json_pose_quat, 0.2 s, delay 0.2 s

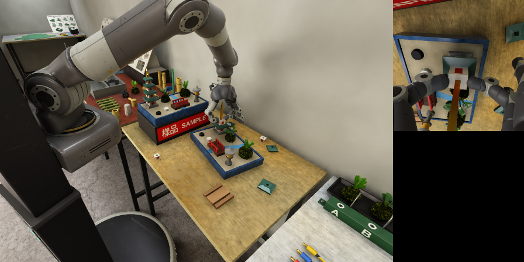R 568 -253 90, -12 -6 -99, 85 -52 -7, 26, tips 0 -27 158, 30 97 176, 0 23 160, -30 95 176. Base. Camera -175 -585 581, 70 44 -56, 54 -84 0
{"arm": {"position": [0.568, -0.253, 0.090], "rotation": [0.002, -0.869, -0.489, 0.070], "gripper": 0.026, "thumb": [0.000, -0.027, 0.158], "index": [0.030, 0.097, 0.176], "middle": [0.000, 0.023, 0.160], "ring": [-0.030, 0.095, 0.176]}, "base": [0.000, 0.000, 0.000]}

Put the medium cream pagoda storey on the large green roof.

{"arm": {"position": [0.567, -0.253, 0.090], "rotation": [0.001, -0.869, -0.490, 0.069], "gripper": 0.037, "thumb": [0.000, -0.032, 0.158], "index": [0.030, 0.104, 0.172], "middle": [0.000, 0.029, 0.160], "ring": [-0.030, 0.102, 0.172]}}
